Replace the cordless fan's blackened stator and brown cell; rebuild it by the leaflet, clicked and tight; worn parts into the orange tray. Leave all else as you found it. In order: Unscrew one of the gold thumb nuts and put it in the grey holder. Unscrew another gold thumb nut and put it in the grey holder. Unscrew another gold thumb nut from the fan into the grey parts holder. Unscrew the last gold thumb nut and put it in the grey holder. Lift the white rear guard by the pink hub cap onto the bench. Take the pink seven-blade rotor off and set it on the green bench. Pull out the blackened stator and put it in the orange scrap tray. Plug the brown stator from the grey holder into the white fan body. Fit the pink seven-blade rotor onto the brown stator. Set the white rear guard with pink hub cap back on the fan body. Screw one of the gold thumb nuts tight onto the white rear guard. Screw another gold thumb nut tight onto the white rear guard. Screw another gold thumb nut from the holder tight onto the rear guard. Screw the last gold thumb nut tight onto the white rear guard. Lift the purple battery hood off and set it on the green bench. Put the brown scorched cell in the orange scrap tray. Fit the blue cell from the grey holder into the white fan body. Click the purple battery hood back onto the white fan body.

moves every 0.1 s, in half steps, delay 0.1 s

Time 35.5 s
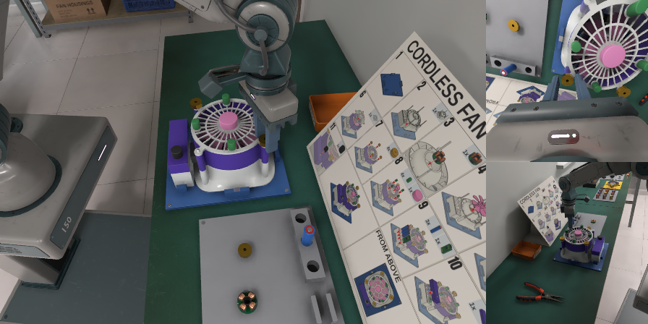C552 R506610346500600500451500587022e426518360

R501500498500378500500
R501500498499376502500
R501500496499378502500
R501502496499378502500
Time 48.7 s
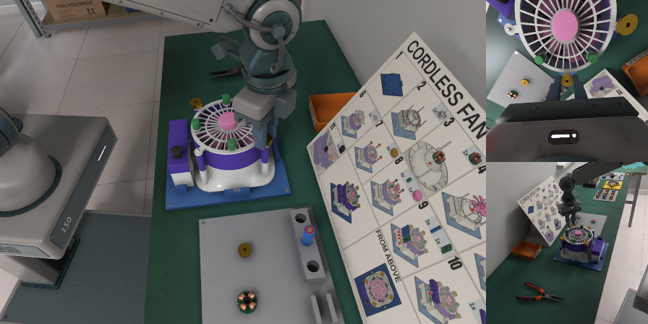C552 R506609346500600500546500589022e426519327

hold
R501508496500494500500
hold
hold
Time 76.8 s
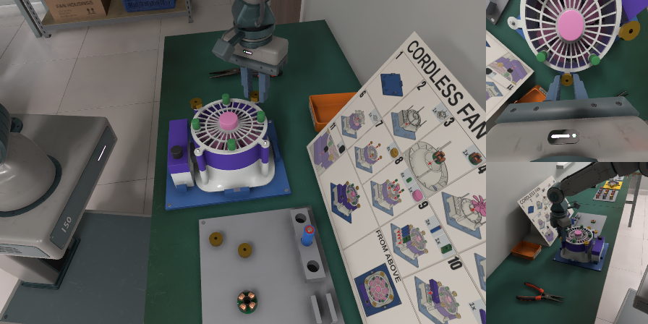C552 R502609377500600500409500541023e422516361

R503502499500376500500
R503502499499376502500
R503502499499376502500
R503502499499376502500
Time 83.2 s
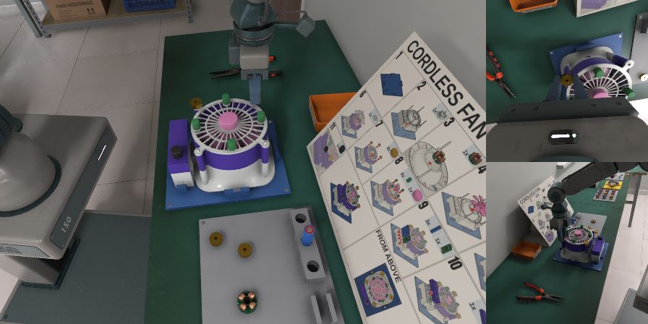C552 R502609377500600500510500401023e425516350

R503504499500378500500e511506468
R503504499499376502500
R503506499499376502500
R503506499499378502500
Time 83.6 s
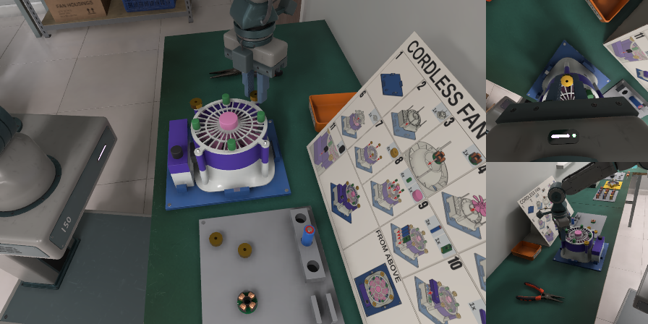C552 R502608377500600500584501446022e427517344

R503506499500378500500
R503506499500378500500
R503506499499378502500
R503508499499378502500
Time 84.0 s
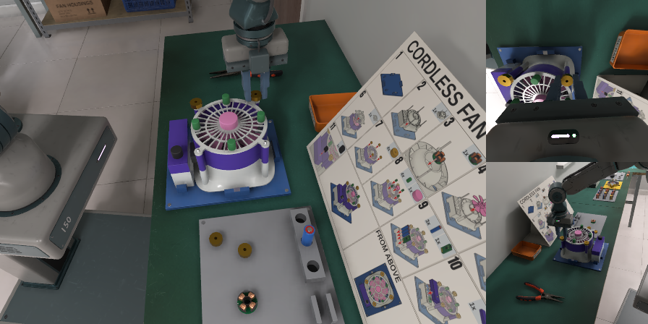C552 R502608377500600500595500531022e429519339

R503508499499376502500e518520462
R503508499499376502500
R503510499501378503500
R503510499501386503500
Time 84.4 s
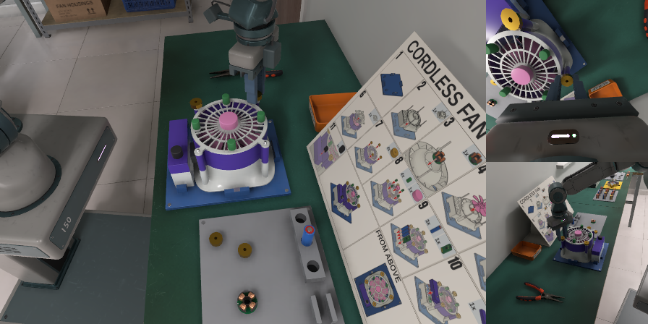C552 R502608377500600500535500594022e432522331

R503510499499426502500
hold
hold
R503510499500500500500
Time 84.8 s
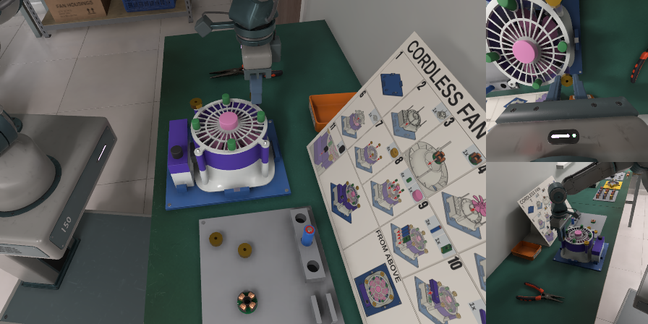C552 R502608377500600500492500600022e434525327

R503510499500508500510
R503508499500550500509
R500504500501594498500
R497496501499616497500
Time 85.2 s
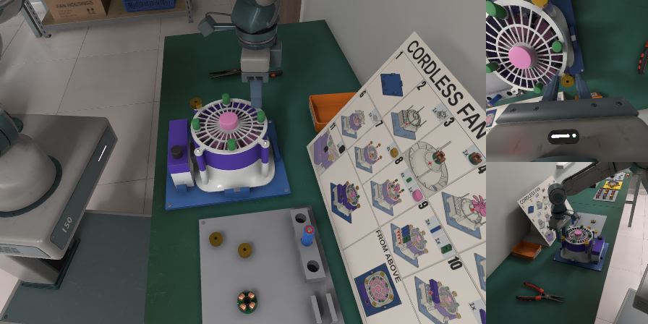C552 R502609376500600500516500599031e434524328

R500498500499622497500
R502498501501622498500
R500498500501622498500
R500498500501622498500
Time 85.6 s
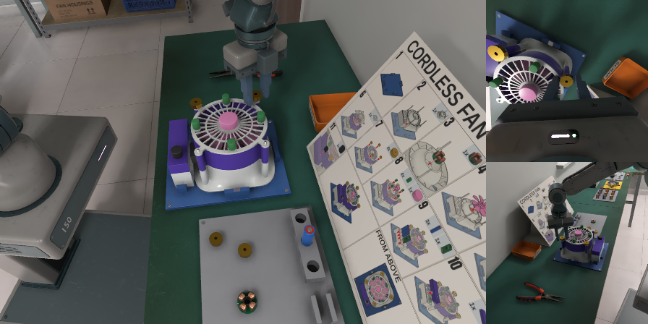C552 R502609377500600500587500550031e430520335

R500498500500622500500
R500498500500622500500
R500500500501622498500
R500500500499620497500
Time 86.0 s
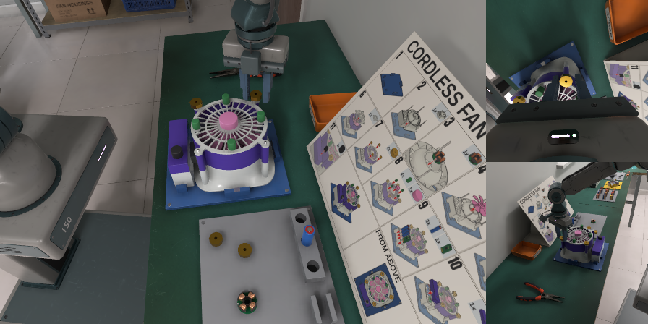C552 R502609377500600500593500463031e428518342

R498498499500620500500
R500498500500622500500
R500500500501622498500
R500500500501622498500
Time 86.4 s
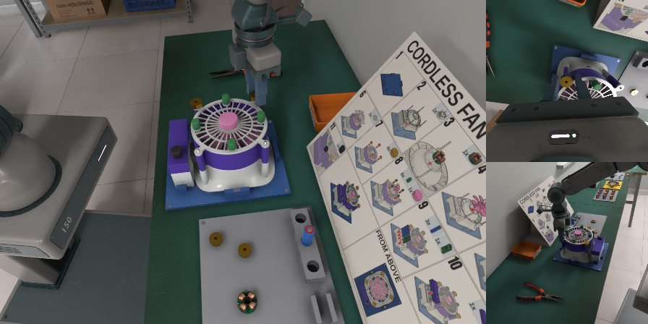C552 R502609377500600500530500405031e426517348

R500498500501622498500
R500498500500622500500
R499498502500620500500
R500500500501620498500
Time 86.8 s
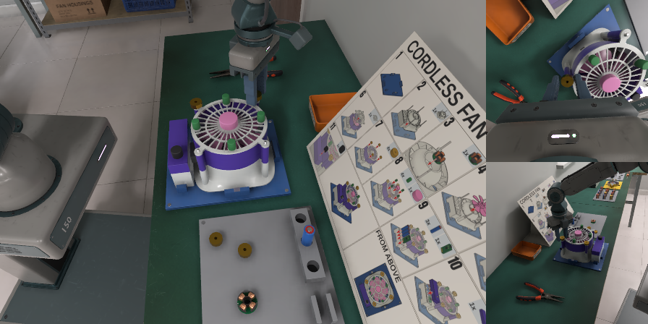C552 R502609377500600500444500417031e424516353

R500500500501622498500
R500500500501622498500
R500500500500622500500e497500516
R500500500500622500500
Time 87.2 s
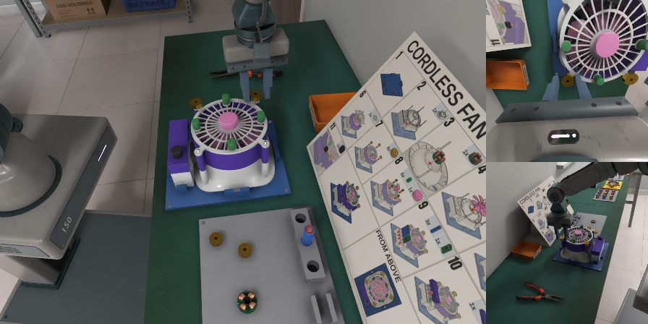C552 R502609377500600500400500491031e423516358

R501498498501614498500
R499498502501572498500
R498500499500518500469
R501500498500454500500
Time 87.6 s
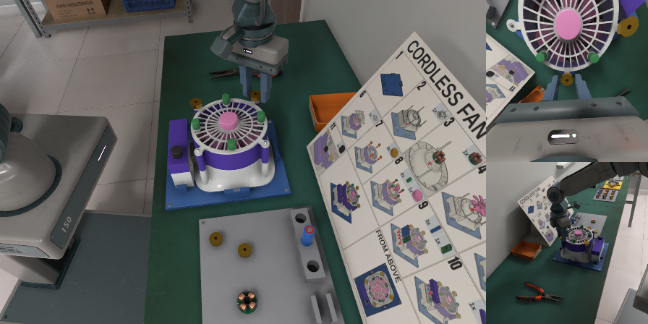C552 R502609377500600500416500554031e422516362

R503500499500404500500
R503500499500382500500
R503500499500378500500
R503498499499376502500
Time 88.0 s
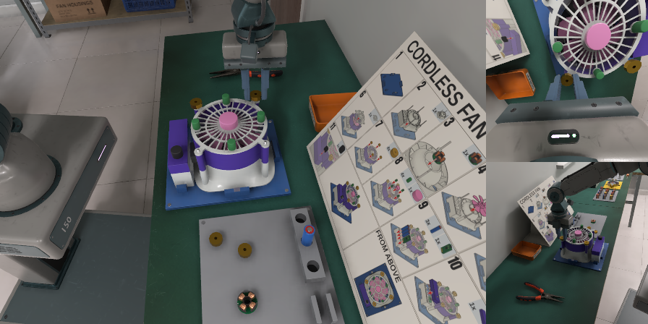C552 R502609377500600500401500490023e423516359

R503498499497376501500
R503498499500376500500
R503498499500376500500
R503498499500376500500
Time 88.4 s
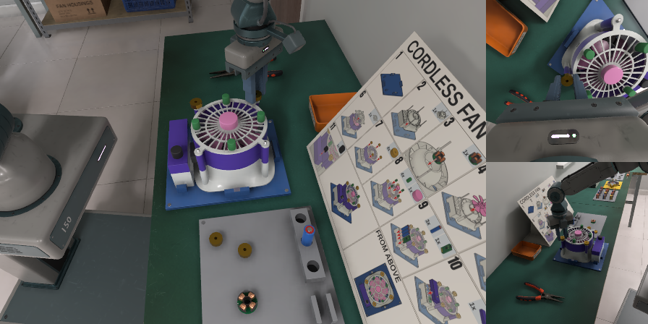C552 R502609377500600500446500416023e424516354

R502496501499378502500
R503496499499378502500
R503496499500378500500
R501496498500378500500e507504468
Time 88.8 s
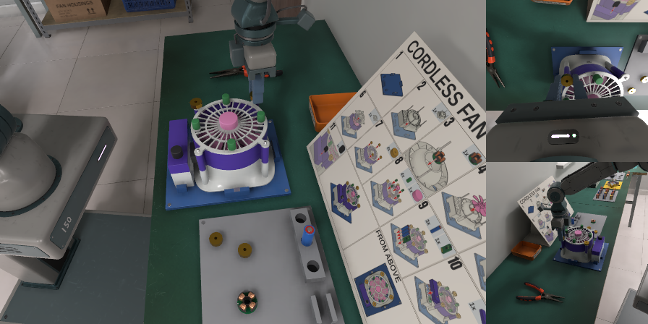C552 R502608377499600500532500405022e425516349

R501496498500378500500
R501496498500378500500
R503496499500378500500
R503496499499378502500
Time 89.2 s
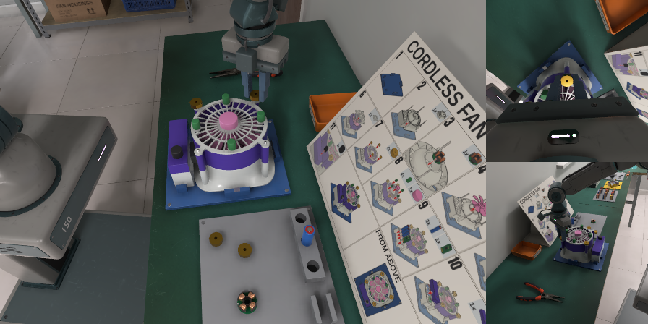C552 R502608377500600500594500466022e427517343

R503496499499378502500
R501498498499380502500
R501498498500380500500
R503498499500378500500
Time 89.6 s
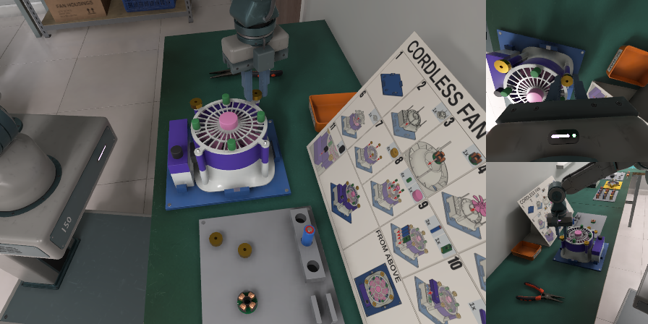C552 R502607377500600500586500552022e429519337

R500500500501378503500e516518461
R500500500501378503500
R500500500501386503500
R499500502499428502500
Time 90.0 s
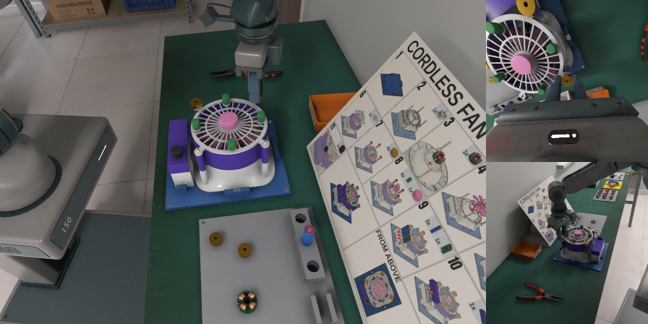C552 R502607376500600500514500599022e432522330

R500500500500474500500
R498500499500496500500
hold
hold
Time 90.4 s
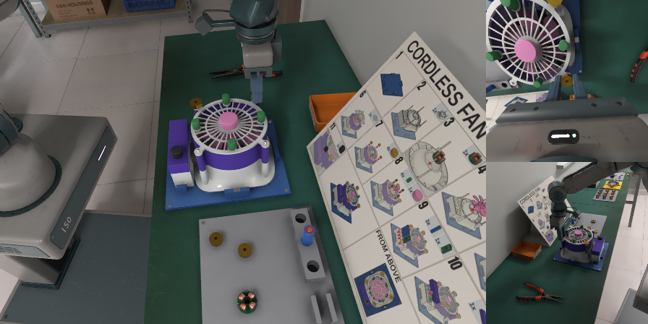C552 R502607376500600500492500600022e433524328

hold
R502476482500520500500
R504456459501540498500
R505462425501550498500
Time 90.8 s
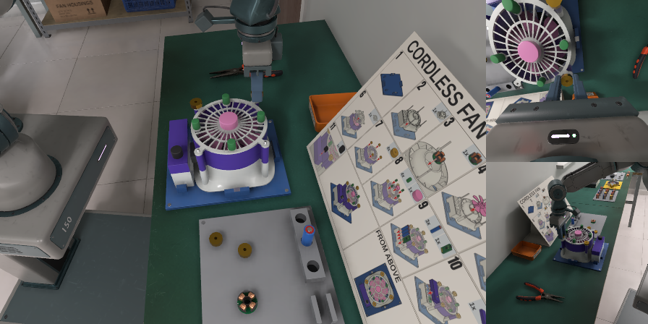C552 R503604374500600500502500600022e432523328

R507488401500554500500
R507502388500556500500
R508502386500558500500
R507500388500558500500
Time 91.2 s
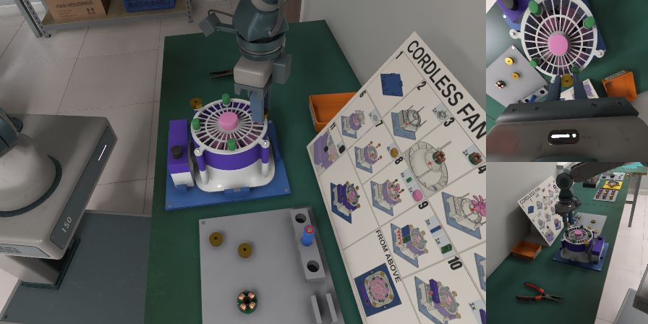C552 R504601353500600500540500592022e426520323

R509508389498556499500
R506532398498556499500
R506556411498558499500
R504576421500558500500
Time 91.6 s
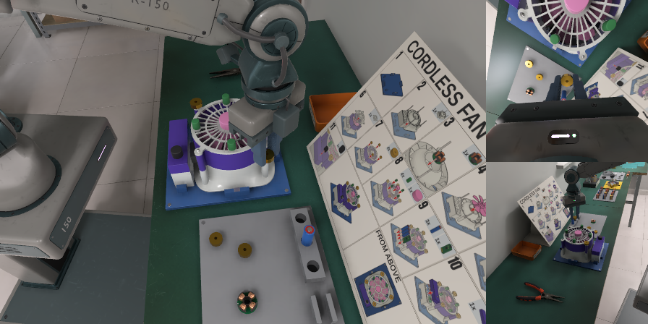C552 R506606331500600500575500567022e423520318

R505586430500558500500
R503594442498556499500
R503594456498552499500
R500578475498540499500
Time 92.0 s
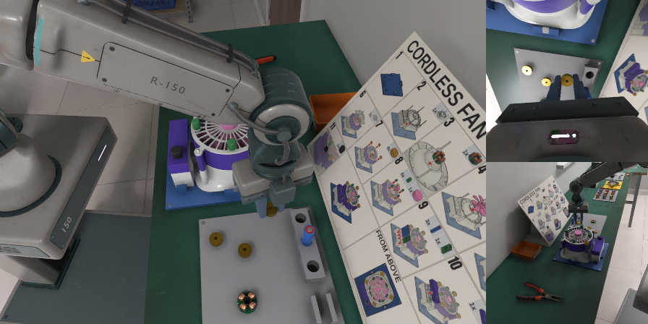C552 R507625317499600500595500530022e428525313

R502560488498526499500
R501540498499514497500
R500524500
R500512500500500500500
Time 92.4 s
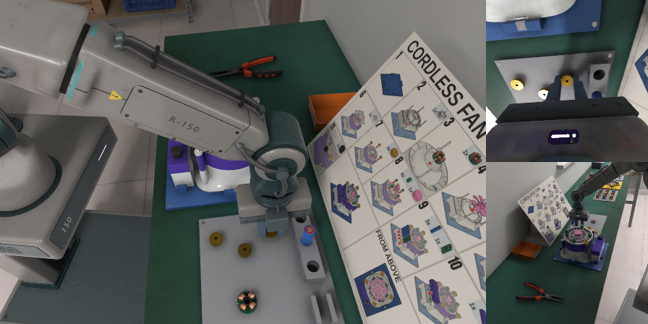C552 R508636315500600500599500513022e433530312

hold
hold
R499510502500498500514
hold
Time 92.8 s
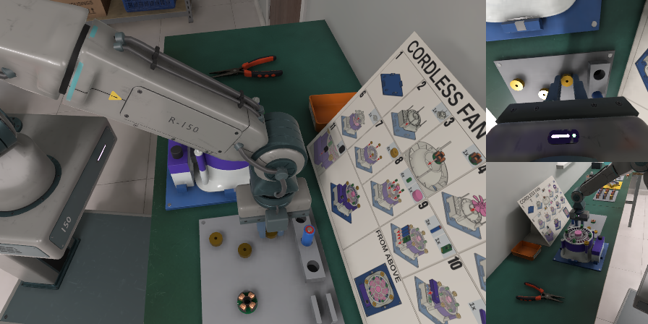C552 R508636315500600500599500513022e434530312

R500508500
hold
R500500500502504501500
R499474502500524500500e490490503
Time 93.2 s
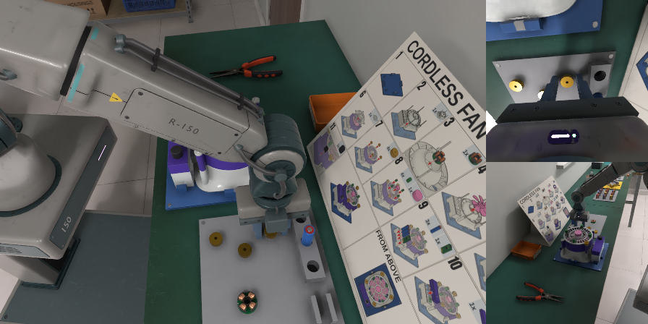C552 R508637315500600500599500513036e434530312

R496444505500550500500e481474519
R490426518500578500500
R484428528500598500500
R479430535500606500500
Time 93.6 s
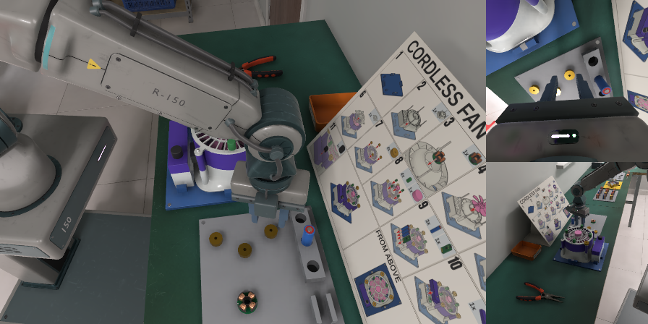C552 R506626317500600500595500470036e430525316

R475432540501610498500
R475432540501610498500
R475436542500610500500
R474444544500608500500
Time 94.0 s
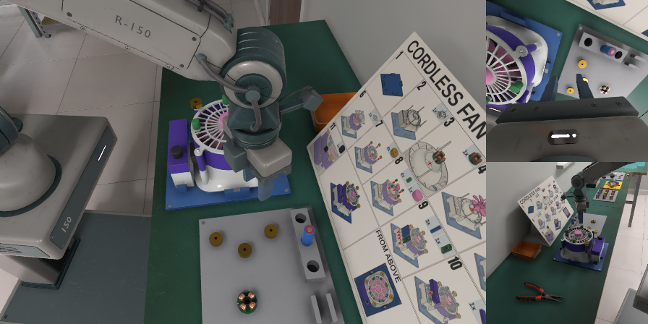C552 R501612325501600500545500411036e422516327

R472452550500608500500
R468466556500610500500
R464478561500610500500
R460490565503610499500
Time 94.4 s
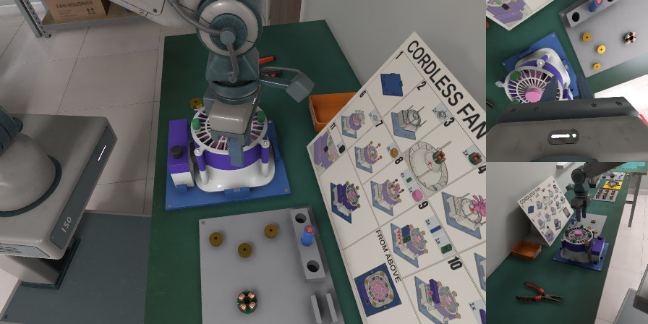C552 R494603336500600500467500406036e414510337

R460496566503610499500
R457500568500610500500
R458500570500610500500
R458500570500610500500
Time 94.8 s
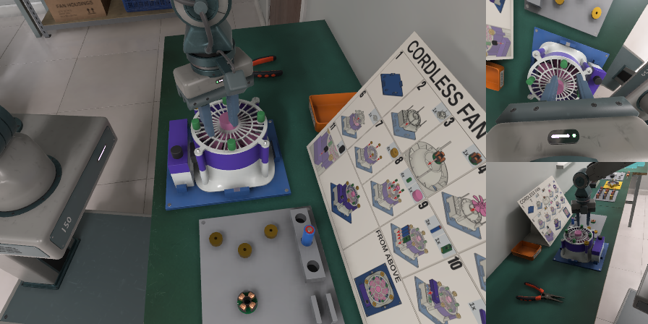C552 R485602350500600500409500458036e406507345

R458500570502610501500
R459500568502610501500
R460500566501608498500
R466506556500598500500
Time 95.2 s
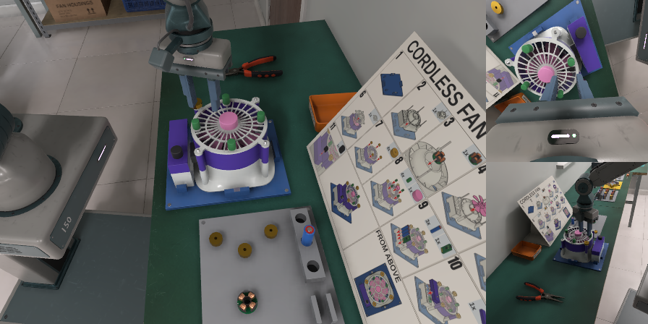C552 R476602365500600500407500537036e399505349

R475512542500582500500
R486510523500550500500
hold
hold
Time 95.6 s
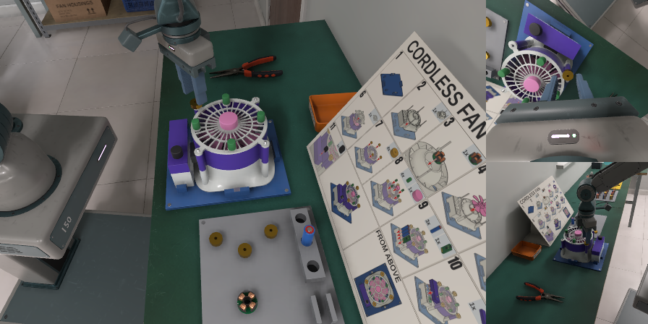C552 R472604373500600499435500576036e396504351

hold
R499522502502500501497
R499540502
R499534502
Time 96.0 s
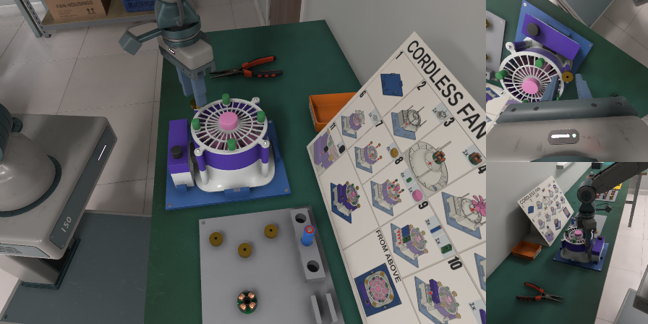C552 R471607373500600500435500576033e397504351

R500512500500492500467
R500500500500450500500
R501500498500406500500
R501500498500382500500
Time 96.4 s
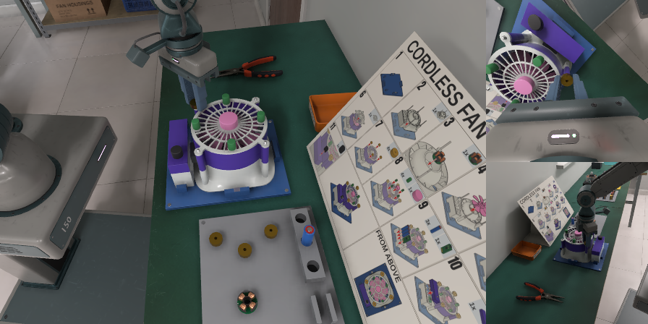C552 R471609373499600500419499558023e399505352

R501500498500378500500
R501500498500378500500
R503500499500378500500
R503500499500378500500
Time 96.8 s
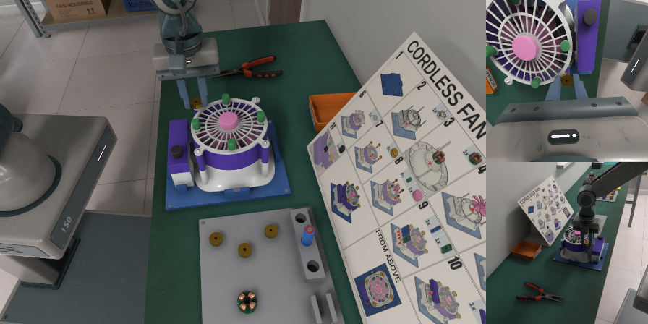C552 R471609373499600500403499474023e399505350

R503500499500378500500
R503500499500378500500
R503500499500378500500
R503500499501378498500
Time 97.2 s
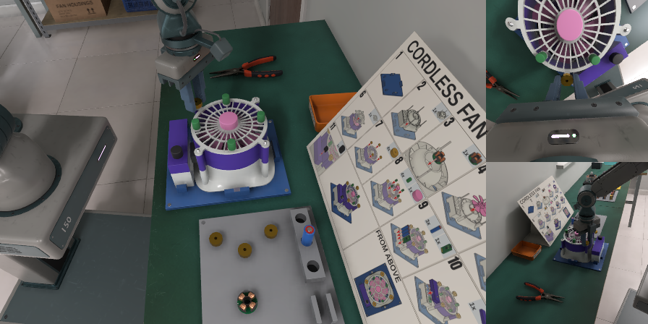C552 R471609373499600500460500408023e400505349

R503500499501378498500
R503500499500378500500e505502485
R503500499500378500500
R504500499500378500500
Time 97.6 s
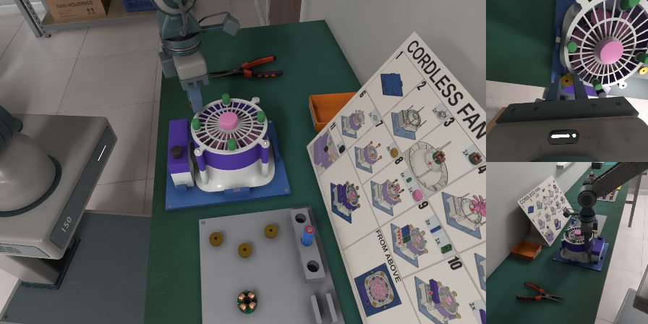C552 R471609373500600500546500411023e400505347

R502500501500378500500
R502500501500378500500
R502502501500378500500
R502502501500378500500
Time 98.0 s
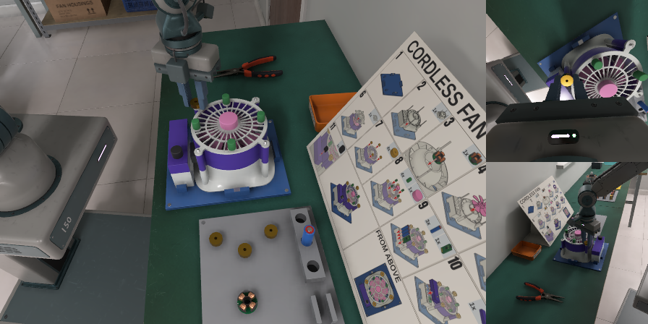C552 R471609373500600500598500480023e401505345

R502502501500378500500
R502502501500378500500
R502502501499378502500
R502502501499378502500
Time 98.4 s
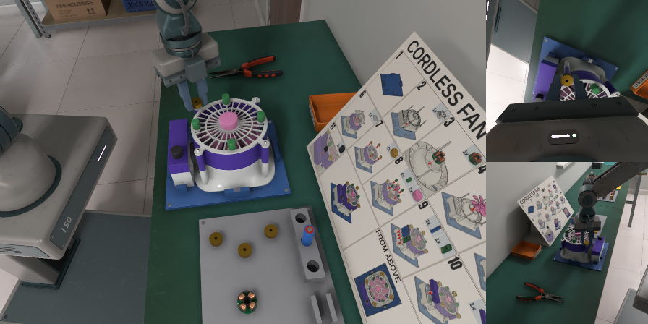C552 R471609373500600500577500564023e401505343

R500502500500380500500
R500502500500390500500
R500502500500408500500
R500502500500446500500
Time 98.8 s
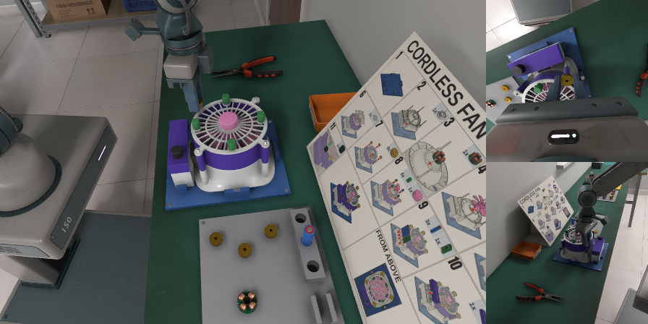C552 R472609373500600500505500600023e402506341

hold
hold
R501502498500500500500
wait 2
R500502500500550500510
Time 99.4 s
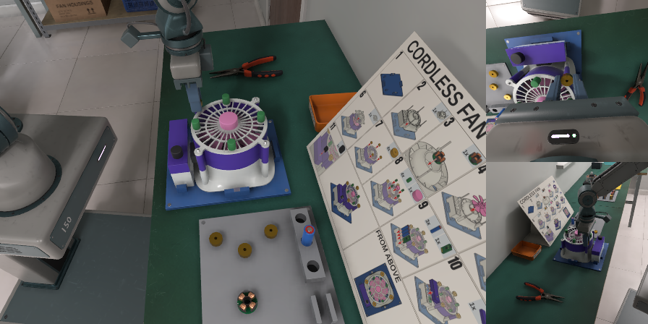C552 R472609373500600500488500599023e403506340

R500502500500600500508
R500502500500622500500
R500498500500622500500
R500498500500622500500
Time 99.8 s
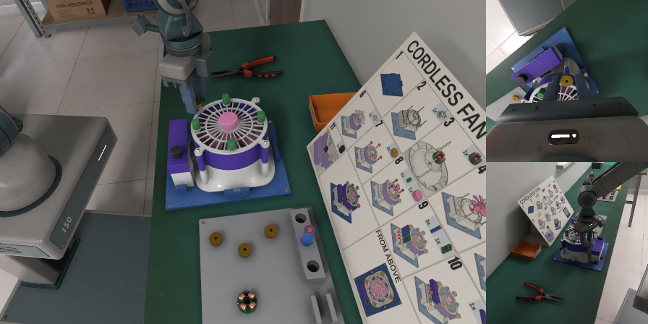C552 R472609373500600500544500590031e402506342

R500500500500622500500
R500500500500622500500
R500500500500622500500
R500498500500622500500
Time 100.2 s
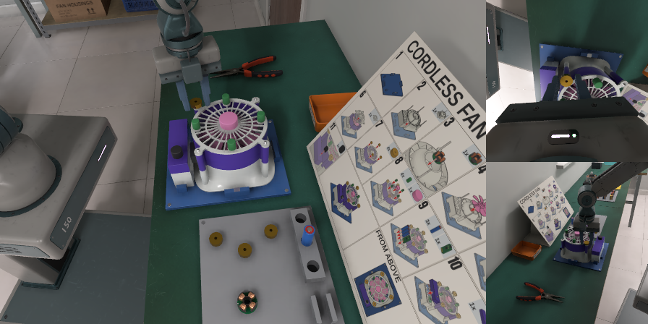C552 R472609373500600501598500522031e401505344

R500500500500622500500
R500500500500622500500
R500500500500622500500
R500498500500622500500
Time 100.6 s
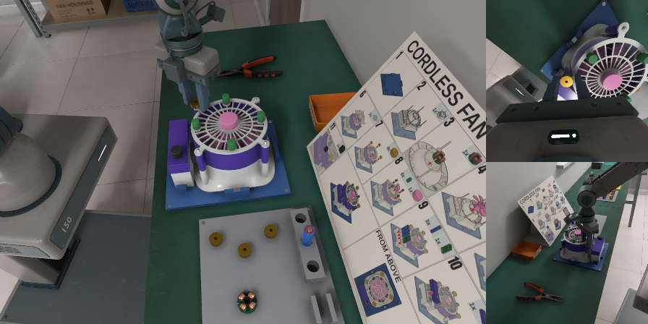C552 R472609373500600501578501437031e401505346

R500498500500622500500
R500500500500620500500
R500500500500620500500
R500500500500622500500
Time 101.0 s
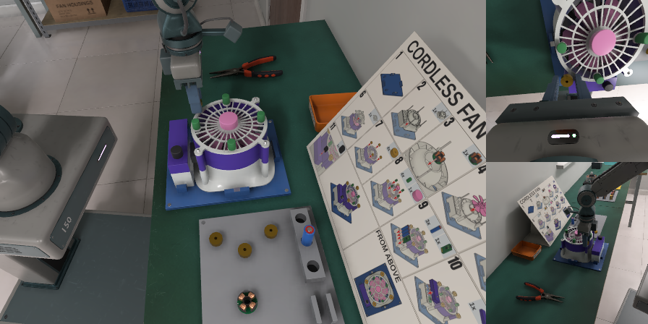C552 R472609373500600500500500400031e400505348

R500500500500622500500
R500500500500622500500
R500500500500622500500
R500500500500622500500
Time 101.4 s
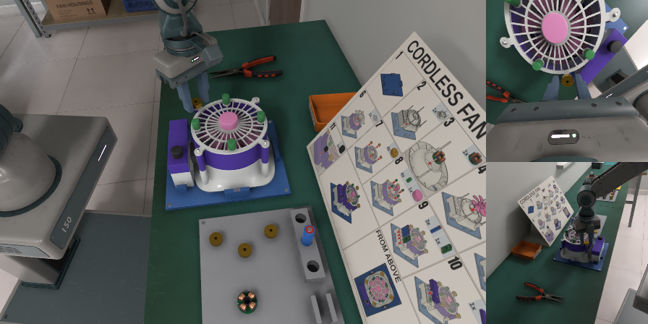C552 R472609373500600500422500437031e400505350

R500500500500622500500
R500500500501622498500
R500498500501614498500
R498500499500572500500
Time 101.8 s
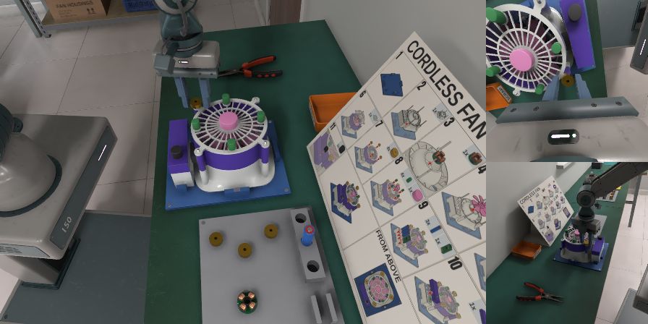C552 R472609373500600500402500521031e399505351

R500500500500518500469
R500500500500454500500
R501500498500406500500
R501500498500382500500
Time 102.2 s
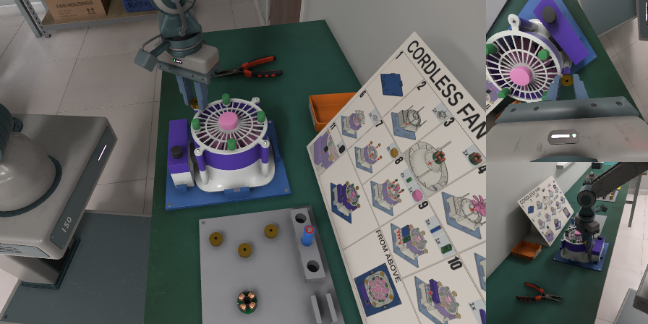C552 R471609373500600500408500538024e399505351

R501500498500378500500
R503500499500378500500
R503500499500378500500
R503500499500378500500
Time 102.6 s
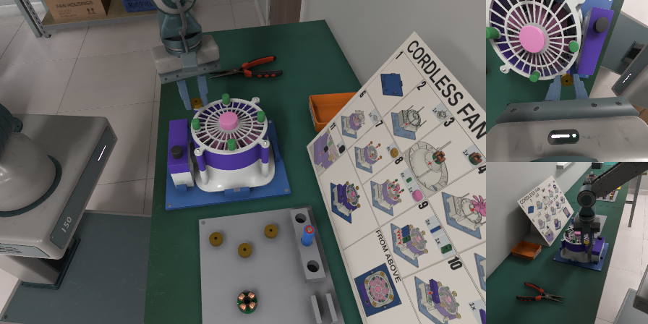C552 R471609373500600500411500454024e399505350

R503500499500376500500
R503500499500376500500
R503500499500378500500
R503500499500378500500
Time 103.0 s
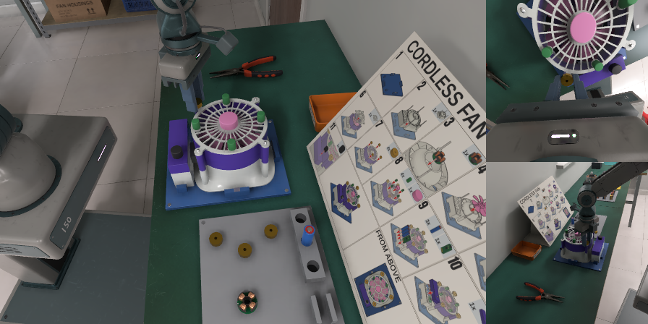C552 R471609373499600500481500402024e400505349

R503500499500378500500e505500485
R503500499500378500500
R502500501500378500500
R502500501500378500500
